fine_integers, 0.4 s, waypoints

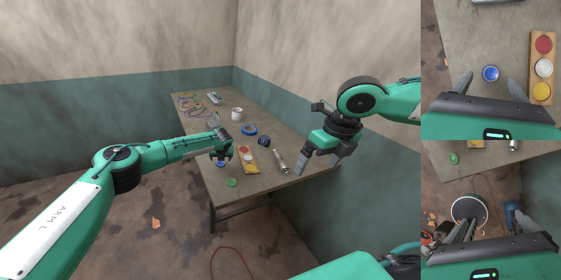R 350 -402 1113, 0 0 -100, 0 -100 0, 110. L 681 -231 877, 37 -13 -92, -31 -95 1, 81. Camera 138 -27 1444, 76 -21 -61, -27 -96 0
34995,-40154,111329,-31396,10,33,11000,68149,-23143,87702,29676,-4613,6118,8100

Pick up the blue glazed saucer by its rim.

34982,-40174,111328,-31406,10,16,11000,69466,-23743,85589,29678,-4616,6115,8100
